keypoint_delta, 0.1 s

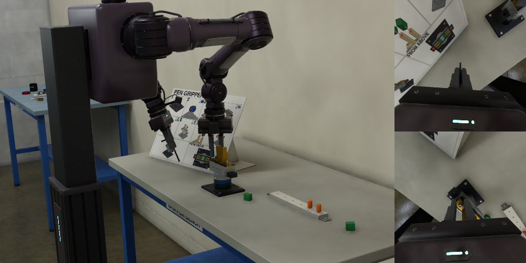R 40 506 1897, 0 100 -1, 99 0 -16, 18. L -115 511 2061, 33 94 -8, -22 -1 -98, 5. Base. Camera 621, -1 22 98, 100 5 0

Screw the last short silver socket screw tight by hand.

R500500499492500501506500501 L500500500501500504499500495 B500500500
